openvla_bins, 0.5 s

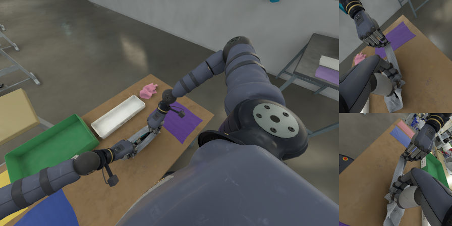R -67 100 653, -2 58 82, -72 56 -41, 0, tips 16 44 122, 21 57 125, 4 55 124, -12 52 122, -27 53 109. L -194 214 579, 1 55 84, -64 65 -41, 0, tips 16 -43 122, 21 -57 125, 5 -54 124, -13 -52 121, -27 -54 109. Base. Head -40 56. Camera 752, 0 -56 -83

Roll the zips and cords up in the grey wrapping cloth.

94 95 134 128 128 128 1 128 128 128 128 128 128 128 128 128 128 128 128 128 128 128 94 94 133 128 128 128 0 128 128 128 128 128 128 128 128 128 128 128 128 128 128 128 128 128 128 128 128
